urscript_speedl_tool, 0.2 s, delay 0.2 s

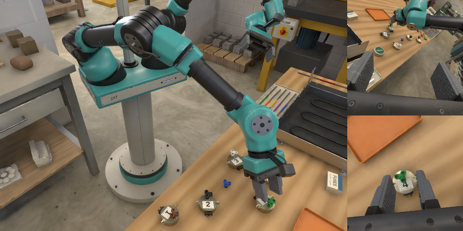R 247 568 373, 21 84 -50, -91 -2 -41, 36. L 307 401 848, -18 20 -96, -92 -39 9, 94. Camera 1444, 0 64 77, 100 0 0

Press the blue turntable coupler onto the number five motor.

speedl(in_tool([-0.191, 0.051, -0.070, 0.59, -0.02, -0.95]), a=5) # right
rq_move(156) # right
speedl(in_tool([0.000, 0.000, 0.000, 0.00, 0.00, 0.00]), a=5) # left
rq_move(0) # left
